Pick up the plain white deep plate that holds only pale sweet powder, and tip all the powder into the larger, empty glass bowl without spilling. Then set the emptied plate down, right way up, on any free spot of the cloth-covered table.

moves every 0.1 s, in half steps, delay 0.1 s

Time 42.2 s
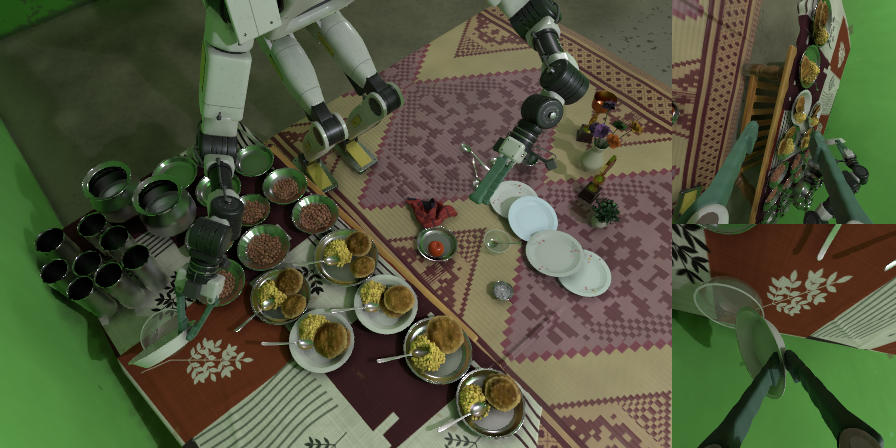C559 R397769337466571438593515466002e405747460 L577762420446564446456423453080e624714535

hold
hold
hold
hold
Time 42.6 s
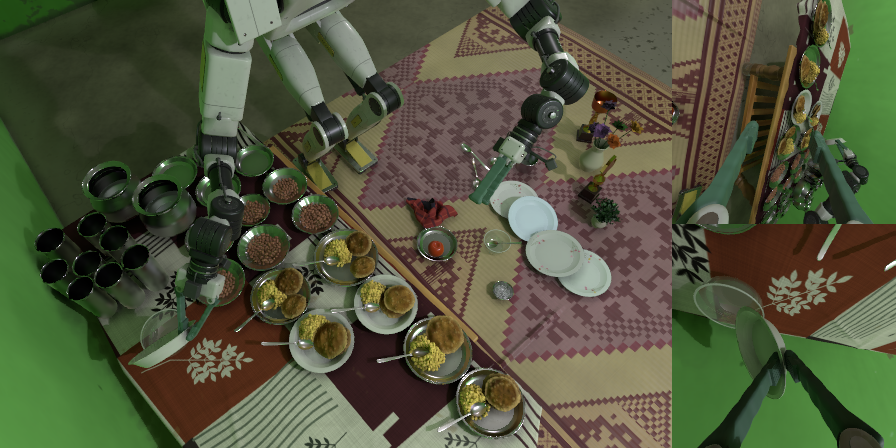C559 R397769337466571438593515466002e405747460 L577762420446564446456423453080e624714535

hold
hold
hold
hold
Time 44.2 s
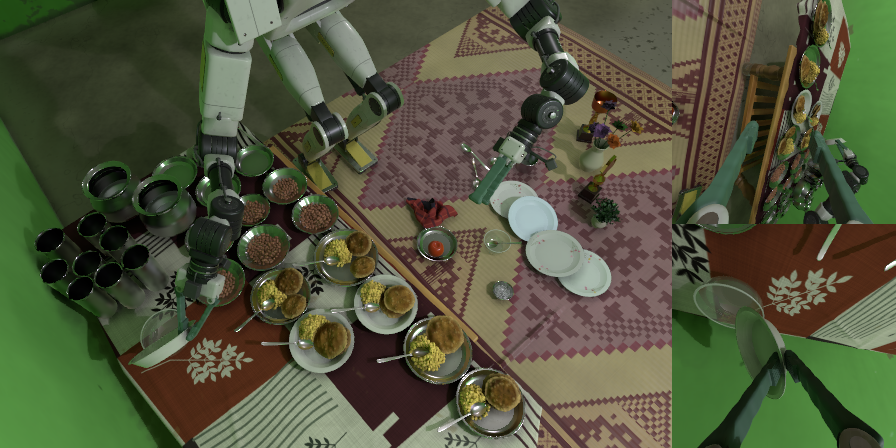C559 R397769337466571438593515466002e405747461 L577762420446564446456423453080e624714535

hold
hold
hold
hold
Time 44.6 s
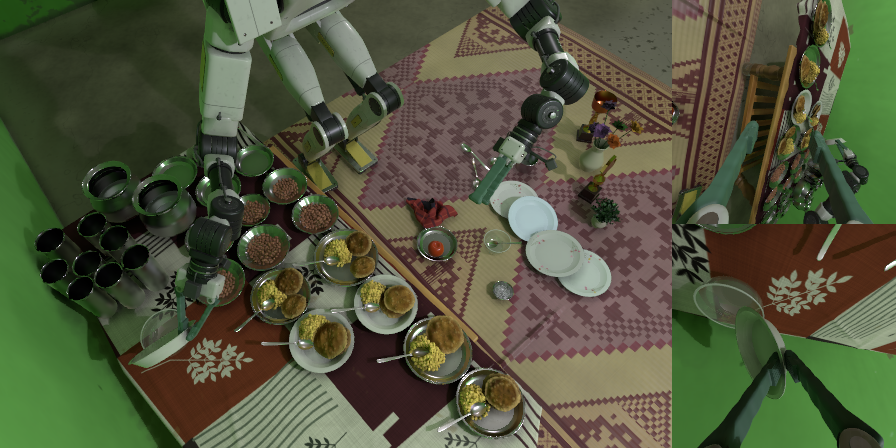C559 R397769337466571438593515466002e405747461 L577762420446564446456423453080e624714535

hold
hold
hold
hold
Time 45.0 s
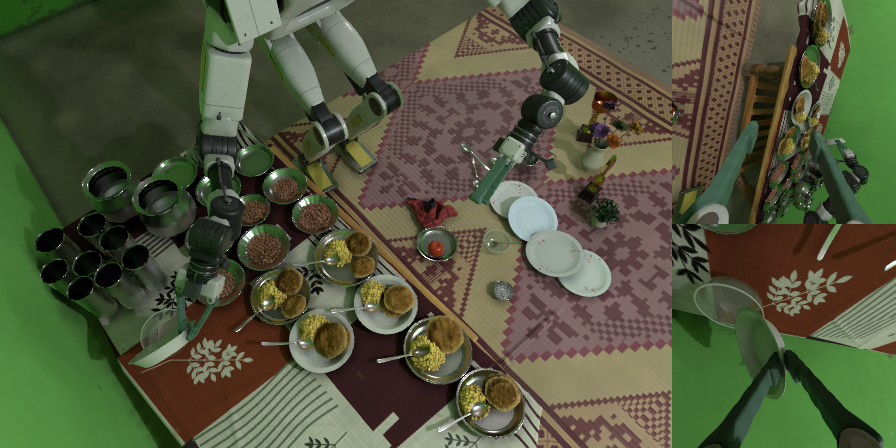C559 R397769337466571438593515466002e405747461 L577762420446564446456423453080e624714535

hold
hold
hold
R494496502493504497500
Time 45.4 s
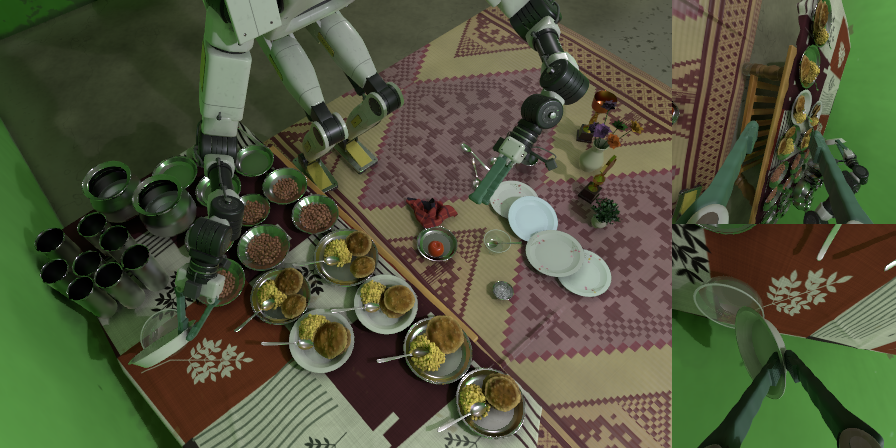C559 R397769337466571438593515466002e405747461 L577762420446564446456423453080e624714535

R490492504488506493500
R493494504491504494500
hold
hold
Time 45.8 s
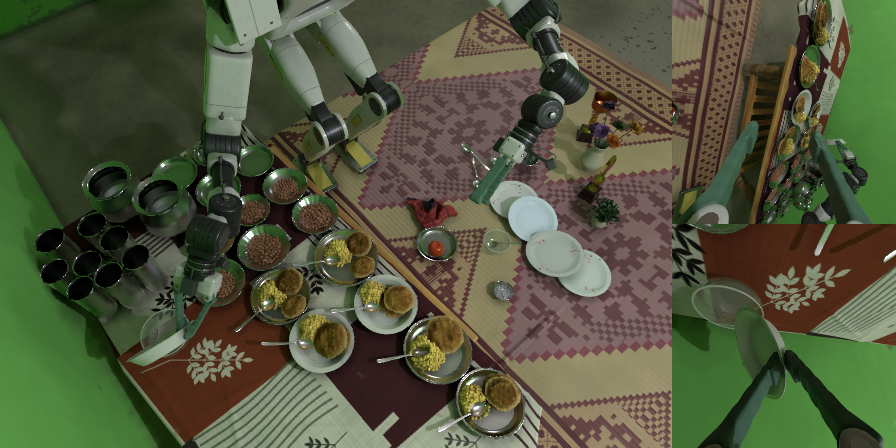C559 R396769338467569435593509463002e408749463 L577762420446564446456423453080e624714535

hold
hold
R500498500
hold
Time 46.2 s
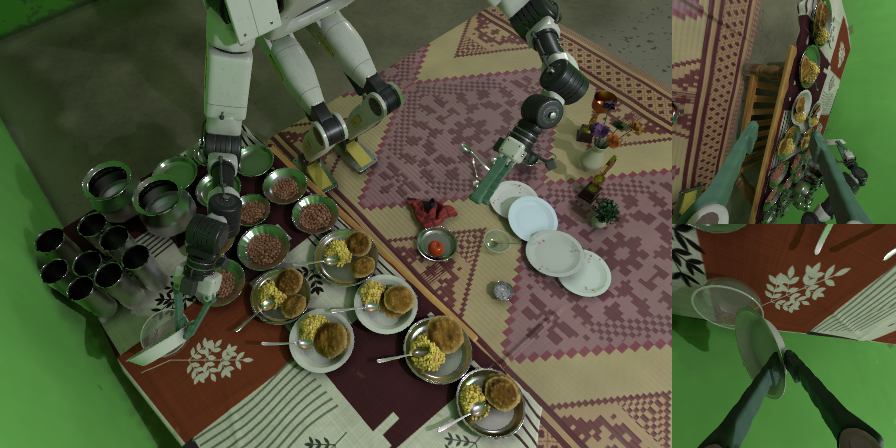C559 R395769338467569435592509463002e408749463 L577762420446564446456423453080e624714535

hold
hold
hold
hold
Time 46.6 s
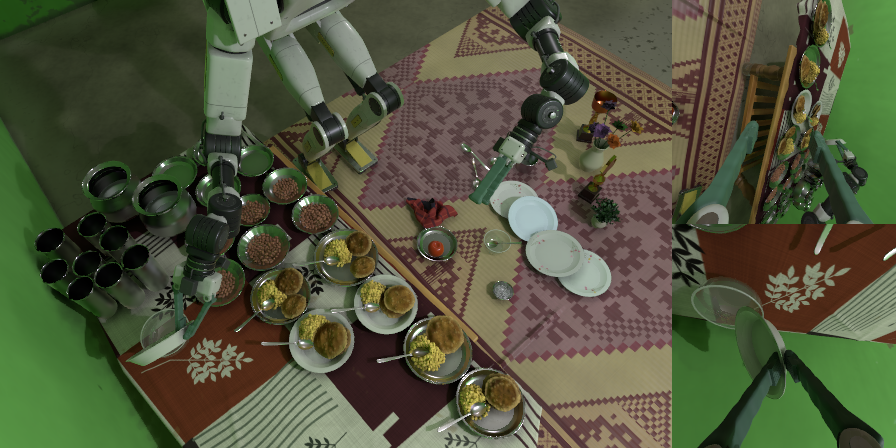C559 R395769338467569435592509463002e408749463 L577762420446564446456423453080e624714535

hold
hold
R498498501
R497494502496502498500
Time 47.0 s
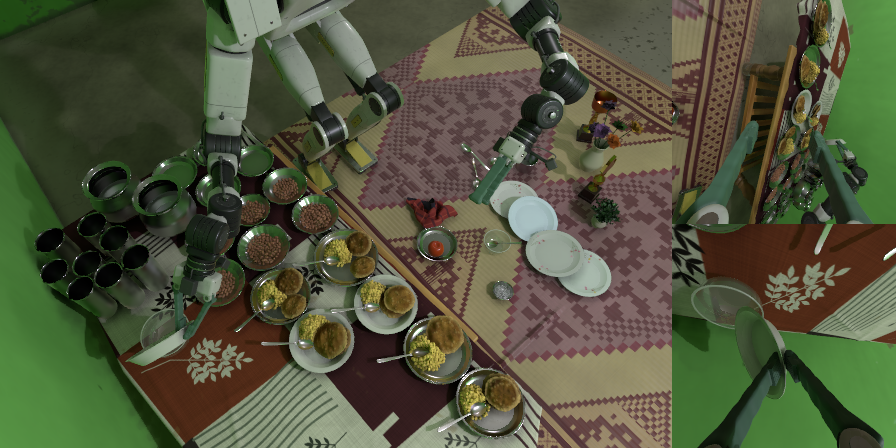C559 R395769338467569435592509463002e408749463 L577762420446564446456423453080e624714535

R494492506491504494500
R496494505492502495500
hold
hold
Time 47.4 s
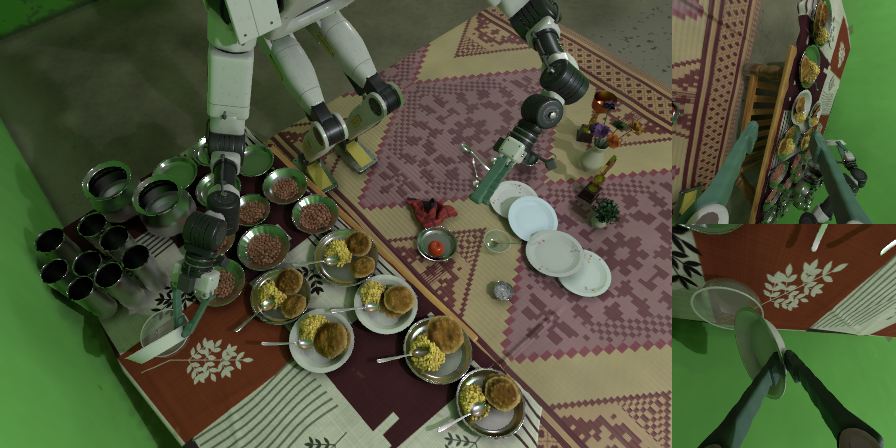C559 R395767339469567433592504461002e411751465 L577762420446564446456423453080e624714535

hold
hold
hold
hold
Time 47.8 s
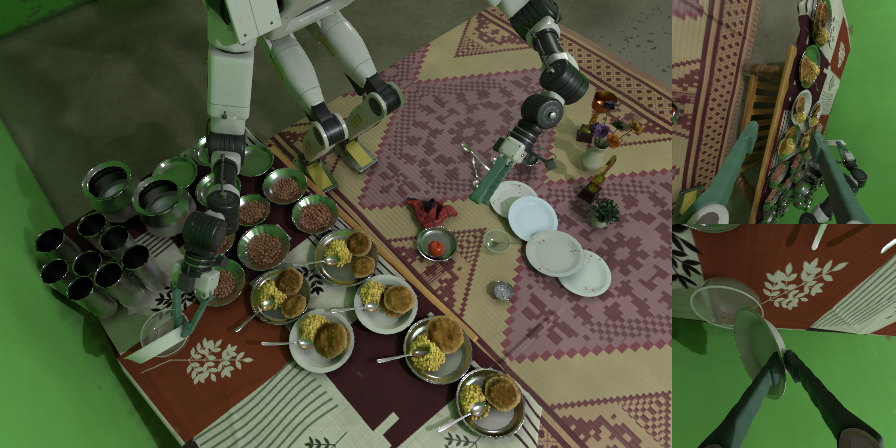C559 R395767339469567433592505461002e411751465 L577762420446564446456423453080e624714535

hold
hold
hold
hold
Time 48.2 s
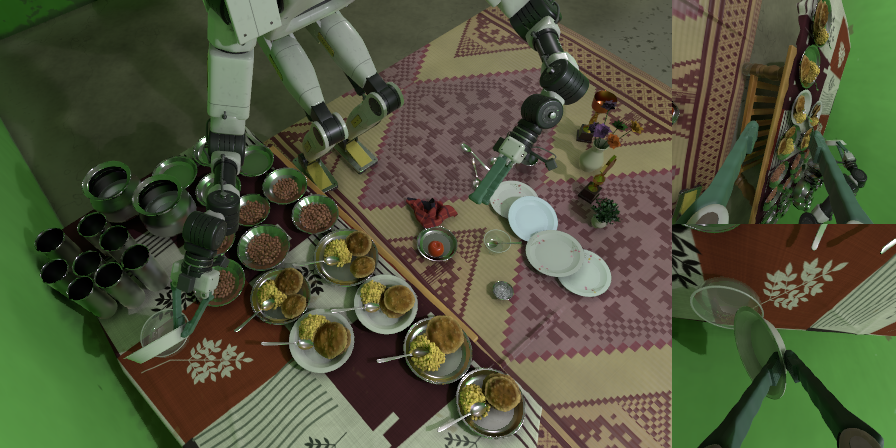C559 R395767339469567433592505461002e410751465 L577762420446564446456423453080e624714535

hold
hold
R498498501498500501500
R498496504493500497500
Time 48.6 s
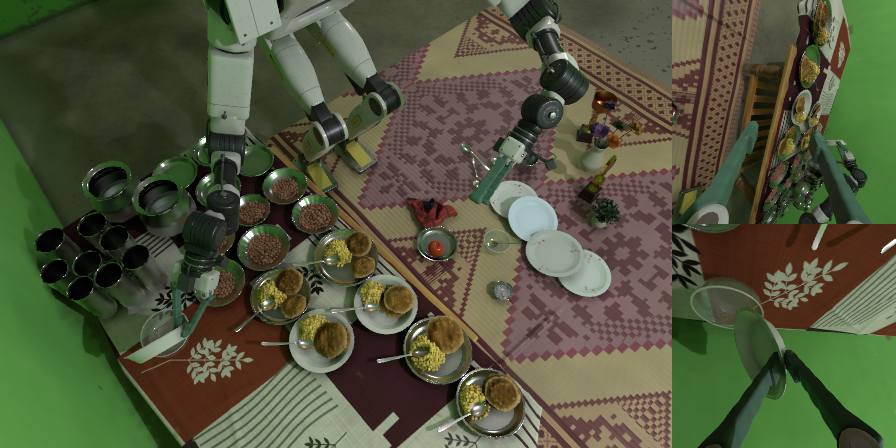C559 R395767339469567433592505461002e411751466 L577762420446564446456423453080e624714535

R494494506491502494500
R494494506492502495500
hold
R500498500
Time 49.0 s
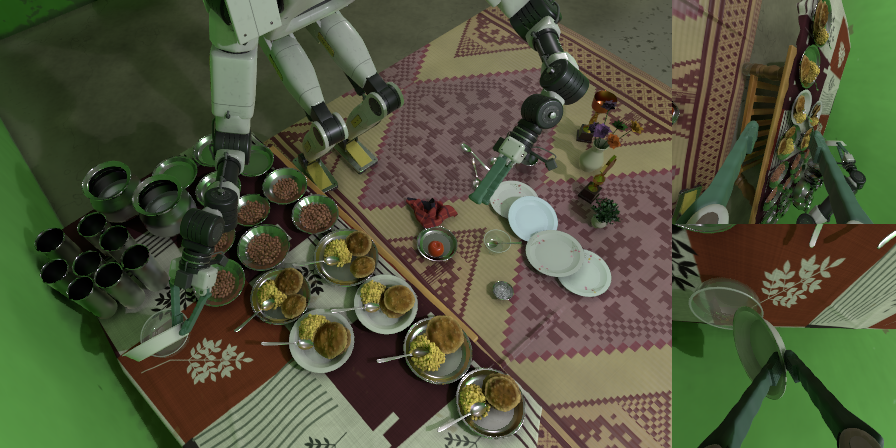C559 R394767340470565430592499461002e415753469 L577762420446564446456423453080e624714535

hold
hold
hold
hold
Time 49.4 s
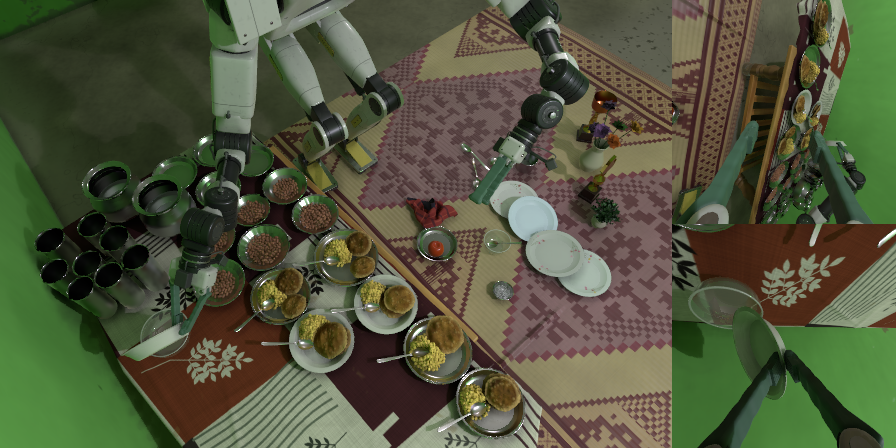C559 R394766339470565430592500461002e414753468 L577762420446564446456423453080e624714535

hold
hold
hold
hold
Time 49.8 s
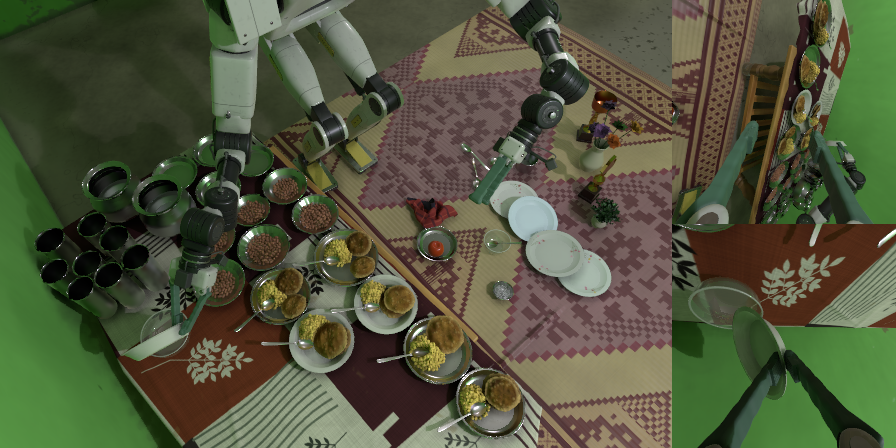C559 R394766339470565430592500461002e414753468 L577762420446564446456423453080e624714535

hold
R497496502495500496500
R494494506488500493500
R496494505491500494500
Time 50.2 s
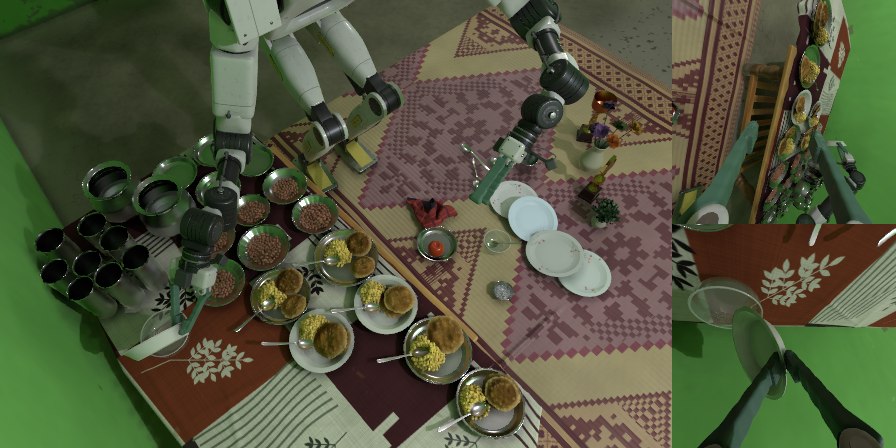C559 R393766340472564428592497461002e418754470 L577762420446564446456423453080e624714535

hold
hold
hold
hold
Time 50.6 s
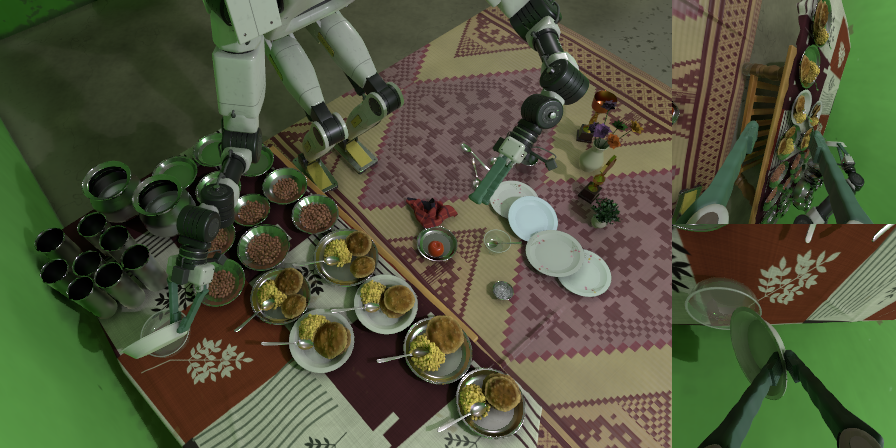C559 R393766340473562427592494461002e420754471 L577762420446564446456423453080e624714535

hold
hold
hold
hold
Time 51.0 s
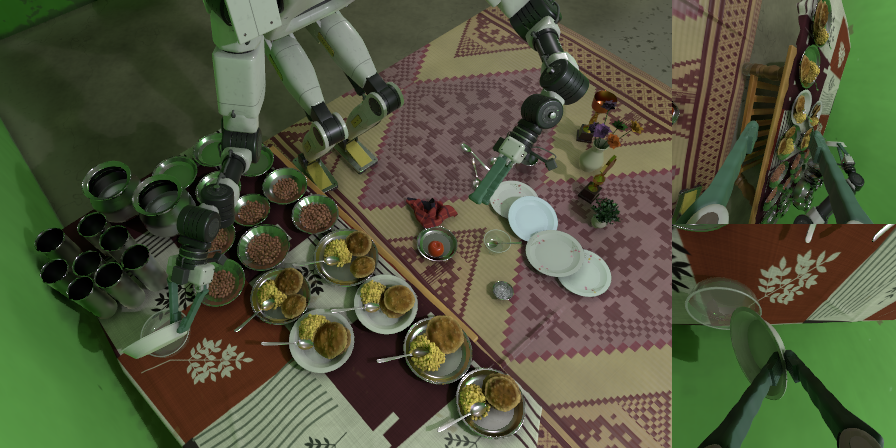C559 R393766340473562427592494461002e420754471 L577762420446564446456423453080e624714535

hold
Re493500504
Re478498507
Re467496507
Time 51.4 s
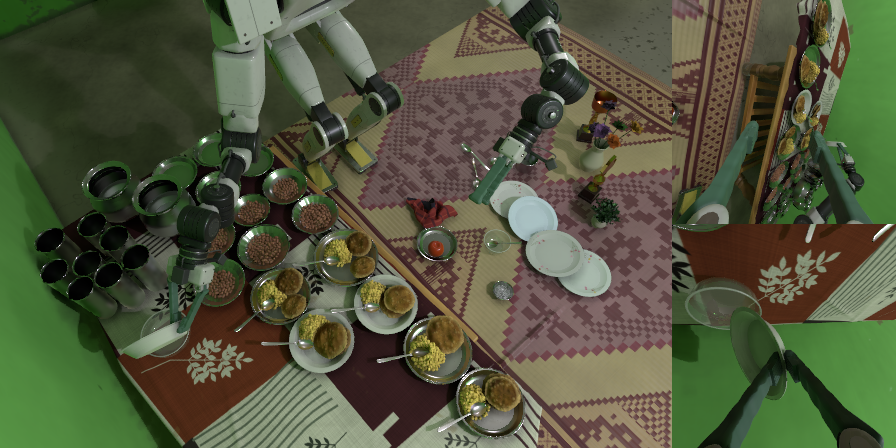C559 R393766340473562427592494461002e419754471 L577762420446564446456423453080e624714535

Re468496509
R499498503493496497500e498504515
R500496507488494493500
R500496507490496492500
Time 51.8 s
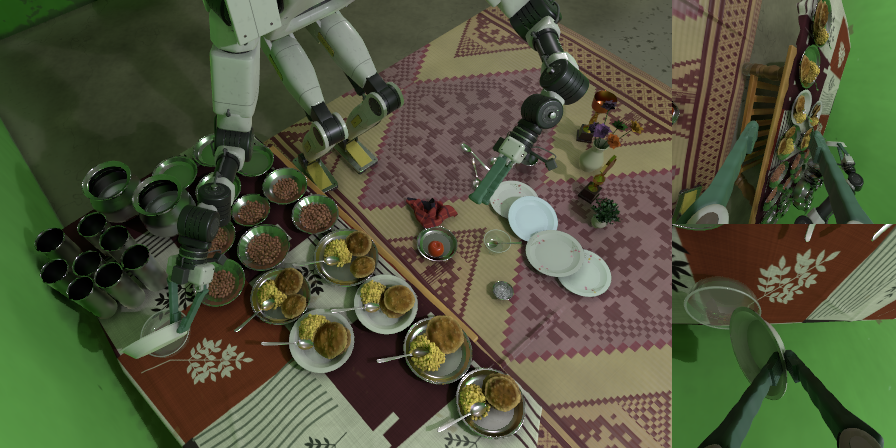C559 R393765340474561426592492461002e415754473 L577762420446564446456423453080e624714535

hold
hold
hold
hold
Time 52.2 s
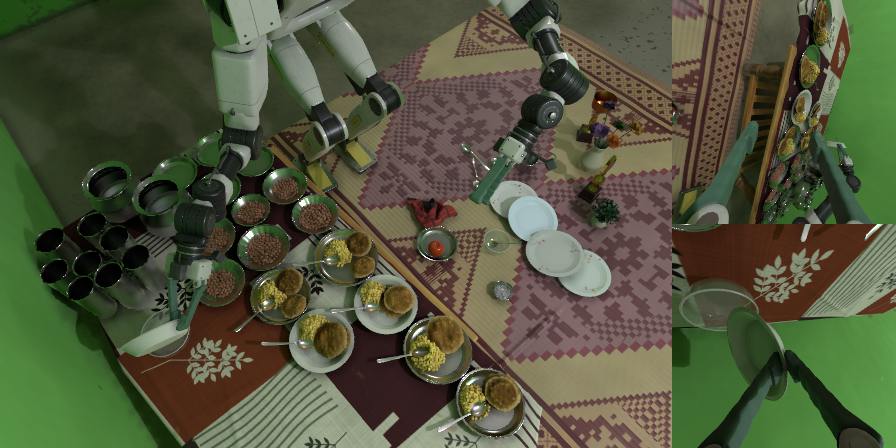C559 R393765341478559423592487464001e420755475 L577762420446564446456423453080e624714535

hold
hold
hold
hold
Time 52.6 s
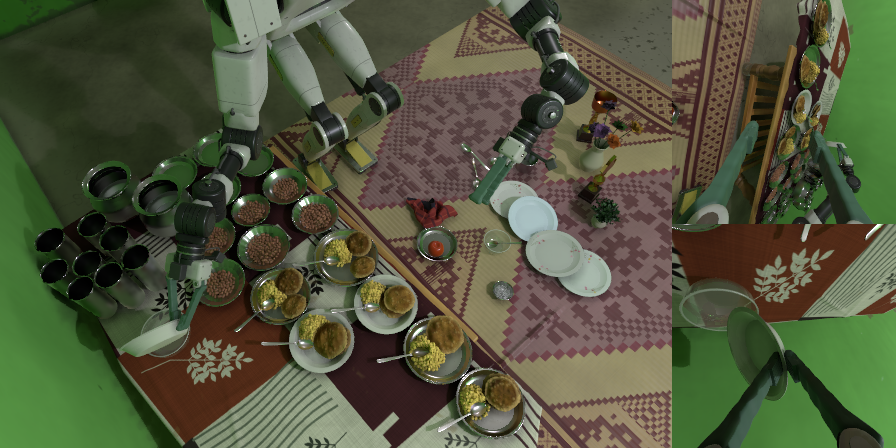C559 R393765341478559423592487464001e419755475 L577762420446564446456423453080e624714535

hold
hold
R501498502498500501500
R496496505493500497500
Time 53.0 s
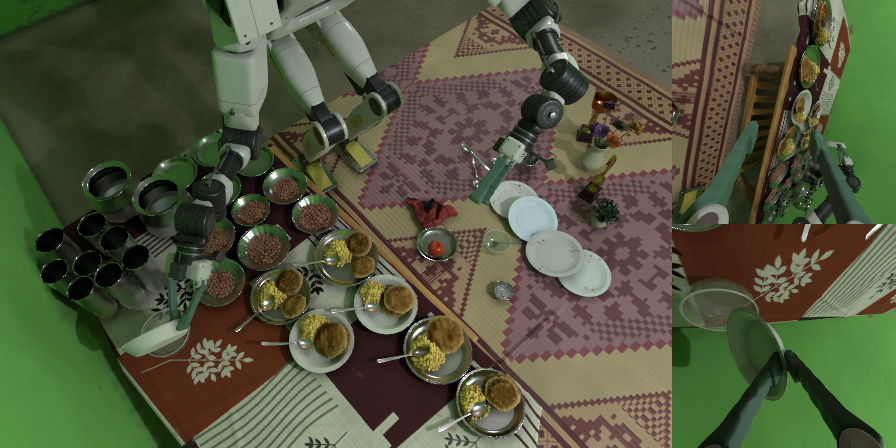C559 R393765341477559423592487464001e419755475 L577762420446564446456423453080e624714535

R494494509487502494500
R495494508490502495500
hold
hold
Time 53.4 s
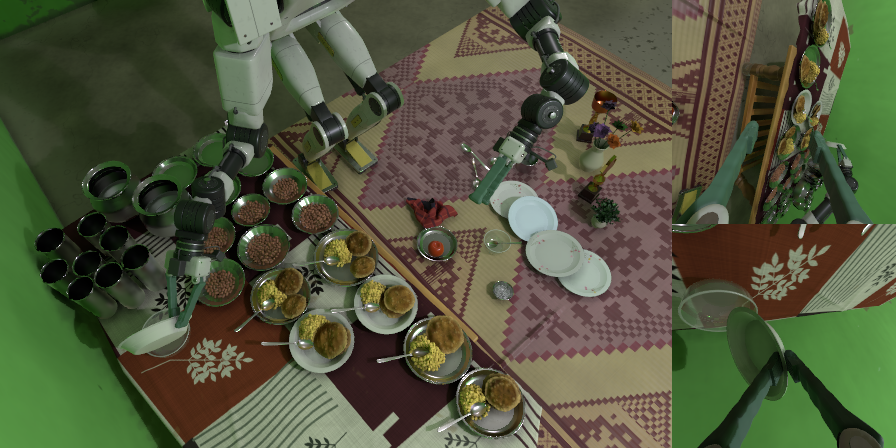C559 R392764342479555419591482464001e423757478 L577762420446564446456423453080e624714535

R500500500
hold
hold
hold
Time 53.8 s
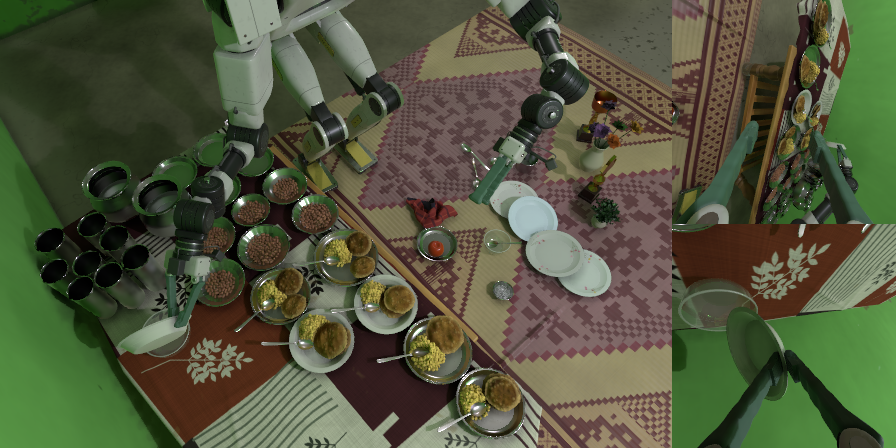C559 R392764342479555419591482464001e423757478 L577762420446564446456423453080e624714535

hold
hold
hold
hold
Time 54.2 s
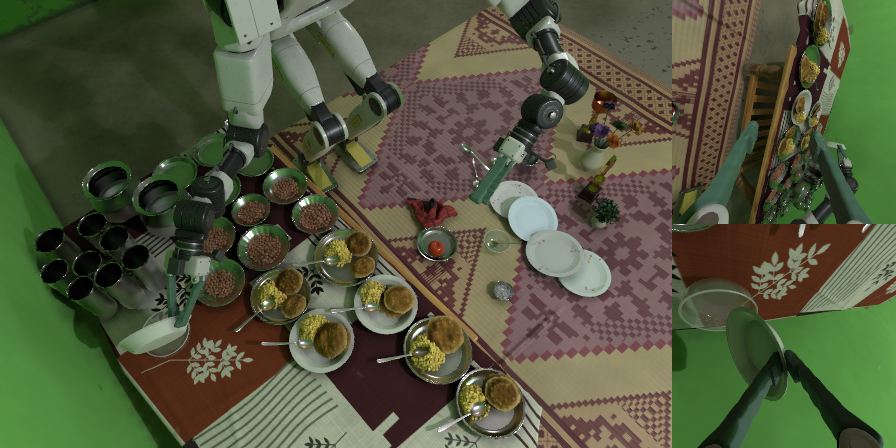C559 R392764342479555419591482464001e423757478 L577762420446564446456423453080e624714535

R500498500497500499500
R496496505492500495500
R493494512486500493500
R495494510487500494500
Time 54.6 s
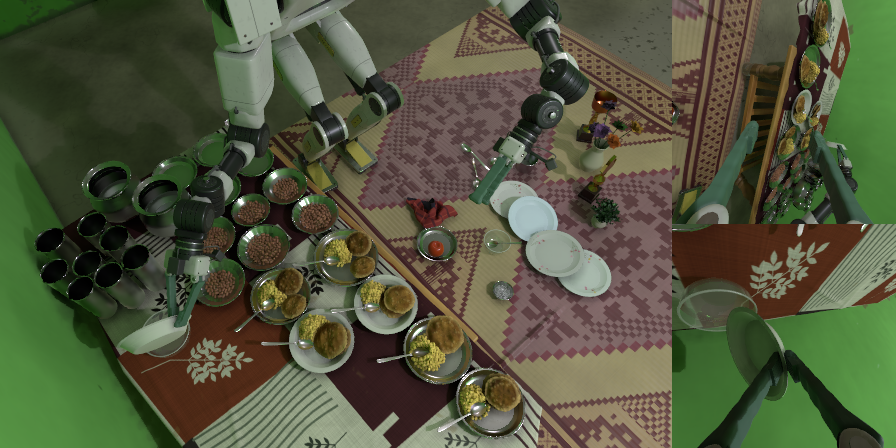C559 R391764343480552417591478464001e425757480 L577762420446564446456423453080e624714535

hold
hold
hold
hold
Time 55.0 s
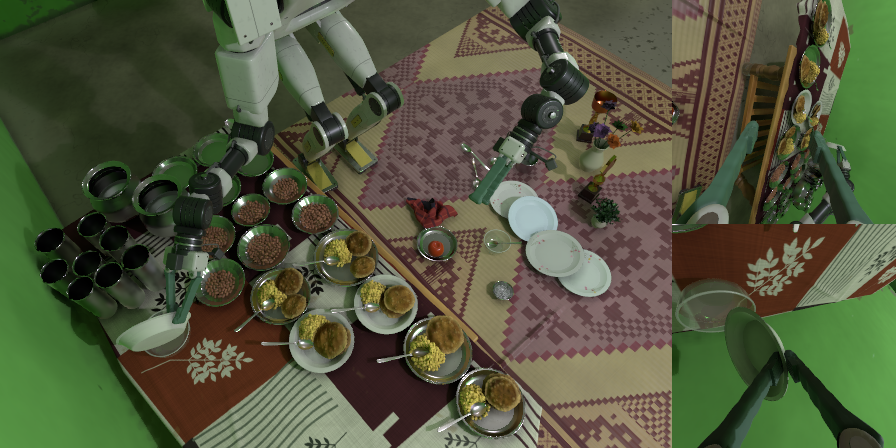C559 R391763344481549415590475465001e426758481 L577762420446564446456423453080e624714535

hold
hold
hold
hold
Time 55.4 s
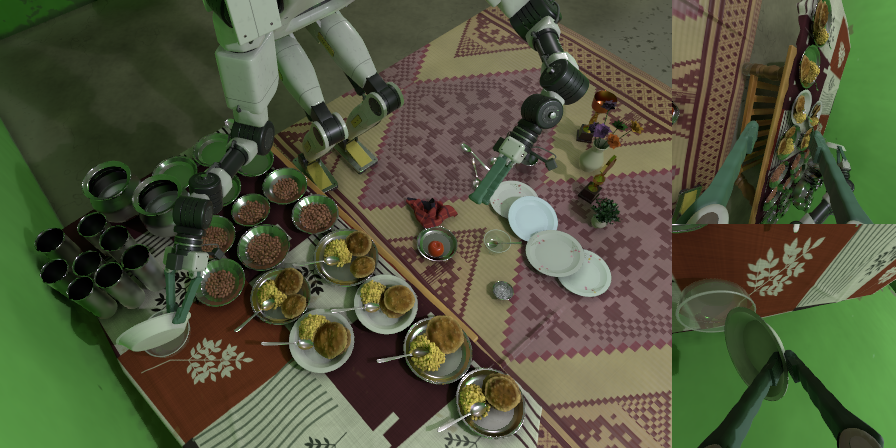C559 R391763344481549415590475465001e426758481 L577762420446564446456423453080e624714535

R498498501
R494496506492502495500
R493494514483502492500e504504528
R494494513484500494500e495504529
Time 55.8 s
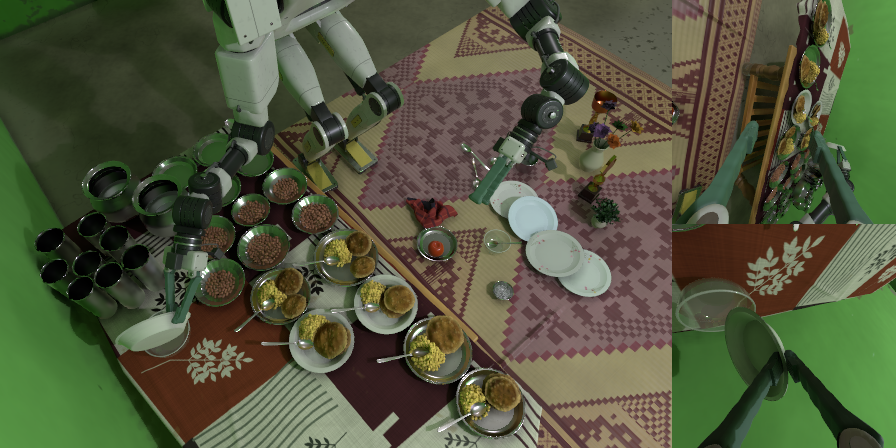C559 R390763344481548414590473465001e427758482 L577762420446564446456423453080e624714535

R497496507
hold
hold
hold
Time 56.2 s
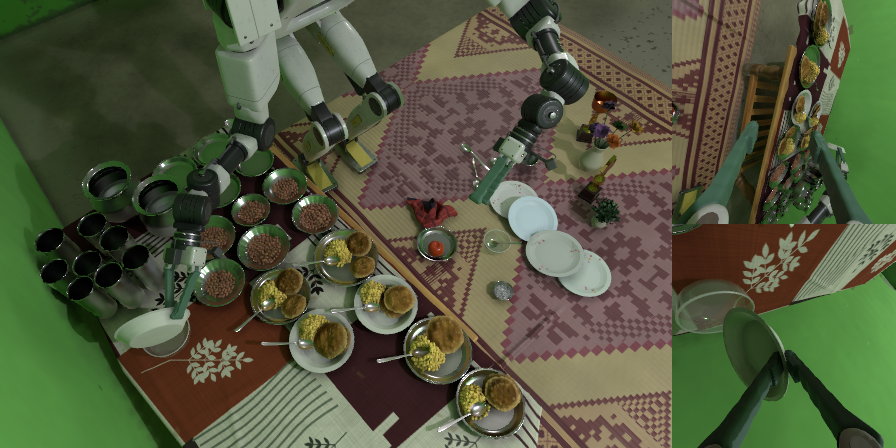C559 R390762346482542411589468467001e426758486 L577762420446564446456423453080e624714535

hold
hold
R497498502493498497500e490500511
R494496506487498494500e481500522
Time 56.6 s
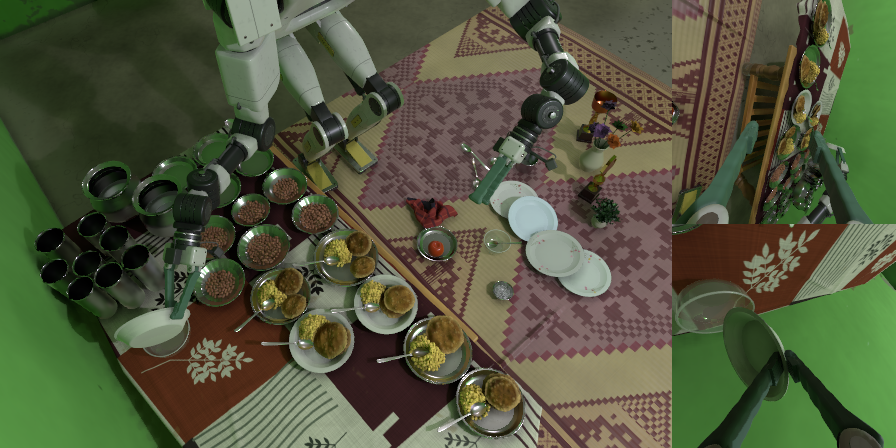C559 R390762346483542411589468467001e425758487 L577762420446564446456423453080e624714535

R494496509486496493500e476500529
R495496510486496493500e477500527
R497496507
hold
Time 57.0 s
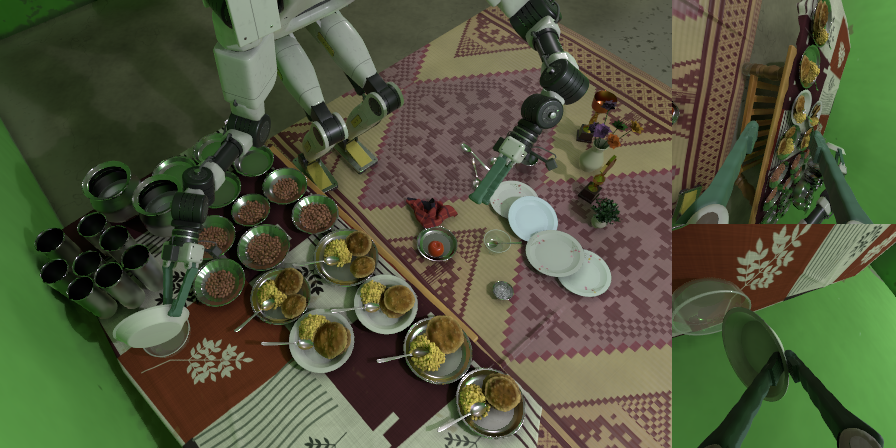C559 R388762348487534407588460473001e421758492 L577762420446564446456423453080e624714535

hold
hold
hold
hold
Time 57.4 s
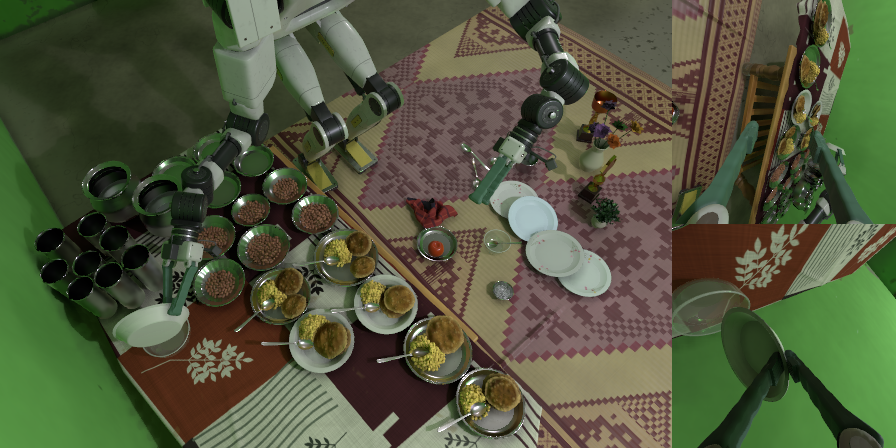C559 R388761348487534407588460473001e421758492 L577762420446564446456423453080e624714535

hold
R498500501497500499500
R496498505493500497500e494500513
R495498510491500496500e489500524
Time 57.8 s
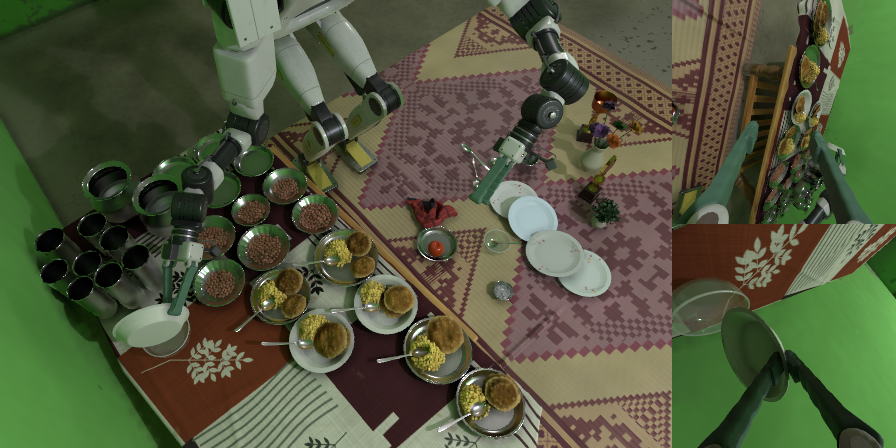C559 R388761348487533406587459474001e421758493 L577762420446564446456423453080e624714535

R494498513488502496500e488500529
R496498512487502494500e489500528
R497498507
R498498504497500499500
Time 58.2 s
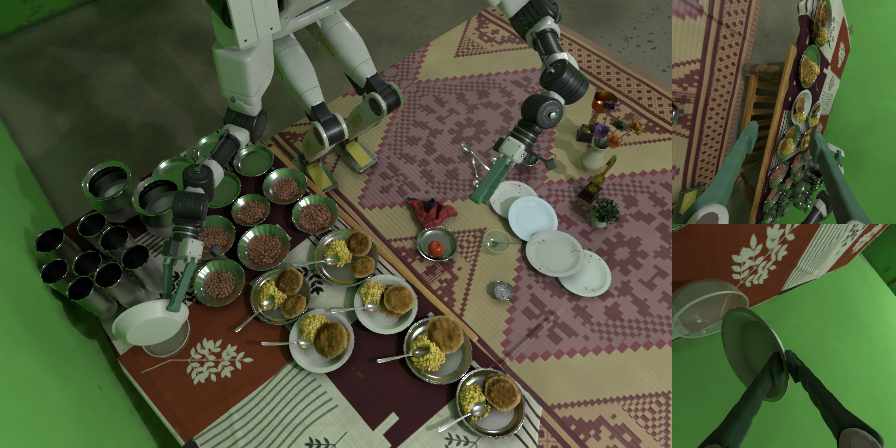C559 R387761351487525404586454476001e419758497 L577762420446564446456423453080e624714535

R498500501
hold
hold
hold
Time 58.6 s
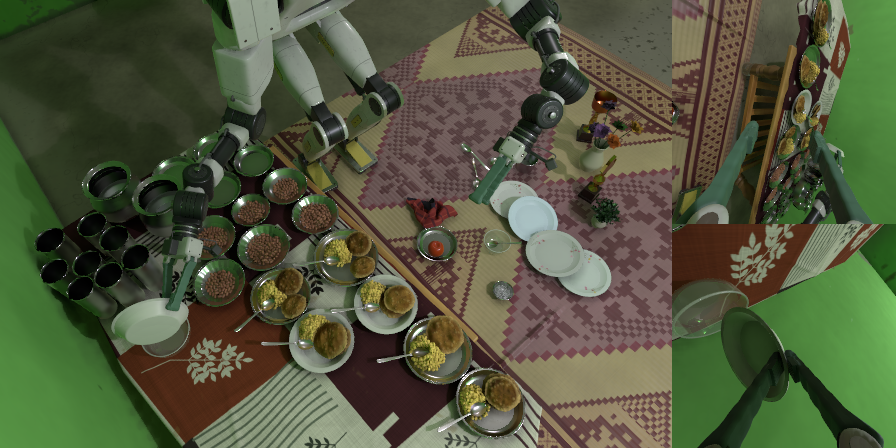C559 R387761351487525404586454477001e419758498 L577762420446564446456423453080e624714535

hold
R500498500498500501500
R499498506494502499500
R496500512490502495500
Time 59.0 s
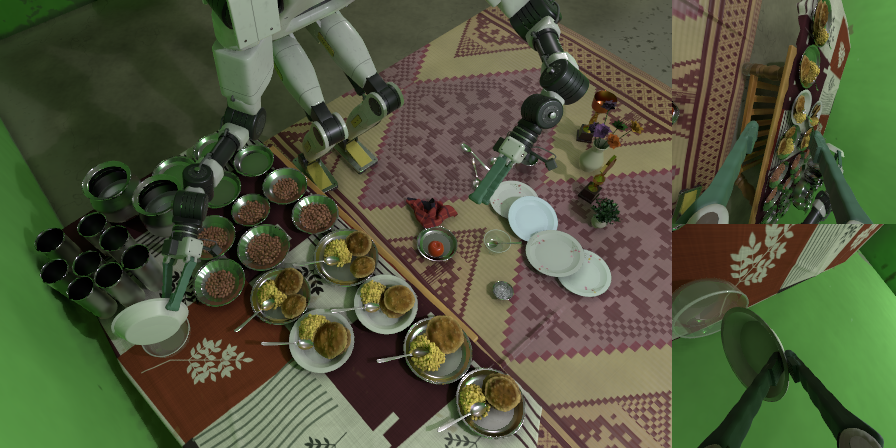C559 R387761351487524404586454477001e419758498 L577762420446564446456423453080e624714535

R494500513487502494500
R495500510488502496500
R497498507492500498500
hold
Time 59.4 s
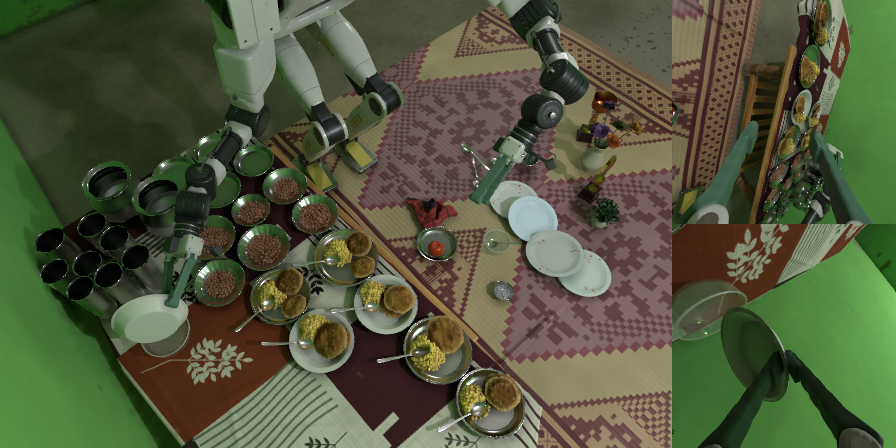C559 R386761353486517402583449479001e421759501 L577762420446564446456423453080e624714535

hold
R500500500499500498500
R499500506493502497500e498500508
R495500510488502496500
